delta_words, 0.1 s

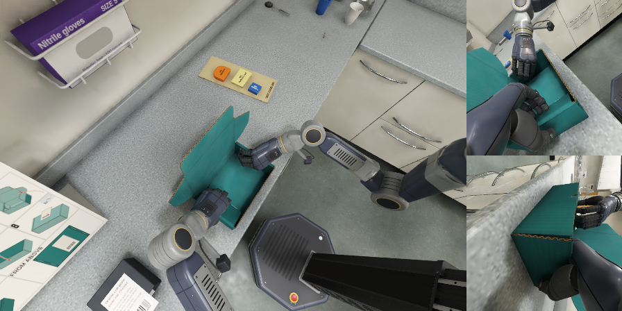R 86 668 291, -59 69 41, -57 0 -82, 5, tips 10 34 124, 22 54 126, 4 55 125, -12 57 121, -29 53 110. L -5 637 96, 4 100 5, -57 6 -82, 33, tips 15 -24 124, 21 -71 125, 4 -73 126, -12 -71 121, -27 -72 109. Base. Camera 694, 6 91 40, 100 -6 0

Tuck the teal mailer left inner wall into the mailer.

R down 5 away 1 tipleft 1 close 5t504516495i499493497m500497499r500500500l501498499 L down 18 away 2 tipnear 4 tipleft 3 open 5t500502500i500497500m500498500r500499500l500498500 B500500500
